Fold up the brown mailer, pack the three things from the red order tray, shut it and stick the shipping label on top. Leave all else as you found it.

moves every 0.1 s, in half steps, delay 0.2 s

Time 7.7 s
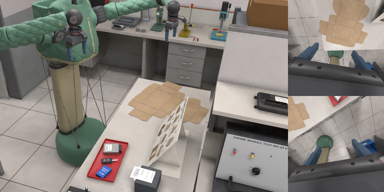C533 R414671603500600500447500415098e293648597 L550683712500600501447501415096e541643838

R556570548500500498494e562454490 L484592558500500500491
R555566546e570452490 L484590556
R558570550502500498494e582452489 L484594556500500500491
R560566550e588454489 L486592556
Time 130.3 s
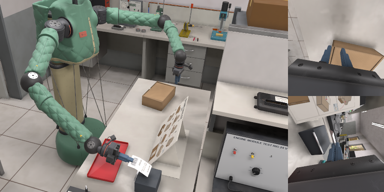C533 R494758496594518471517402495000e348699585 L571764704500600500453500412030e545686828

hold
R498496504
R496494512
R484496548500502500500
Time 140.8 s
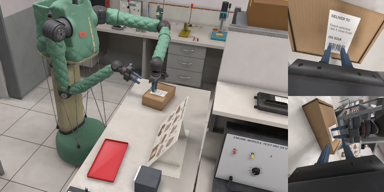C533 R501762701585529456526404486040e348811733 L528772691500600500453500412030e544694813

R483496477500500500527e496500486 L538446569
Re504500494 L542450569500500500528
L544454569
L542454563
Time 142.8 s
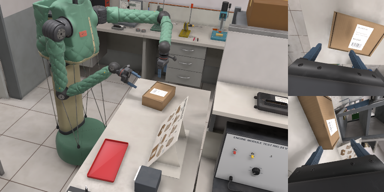C533 R498761695585530456526404486090e344811728 L542753714500600500453500412090e544682839

done
